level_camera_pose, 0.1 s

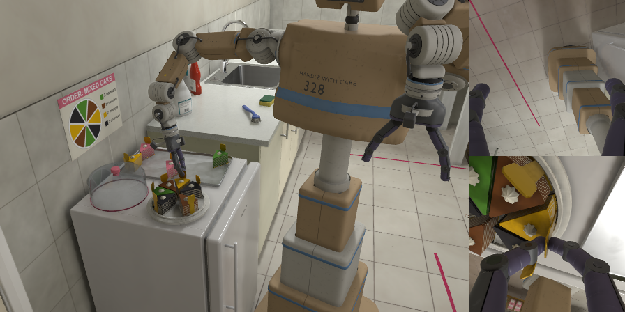R -201 732 1223, 23 95 -20, 10 18 98, 0, tips 0 -7 146, 0 7 146. L 338 381 660, 0 100 0, -85 0 52, 126, tips 0 75 146, 0 -74 147. Base. Camera 824, 0 48 88, 100 1 0
R450683556523595480510518598000t500500500i500500500 L584595415500600500415500552126t500500500i500500500 B500500500

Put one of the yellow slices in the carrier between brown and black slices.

R450684556522595480510519598000t500508496i500487494
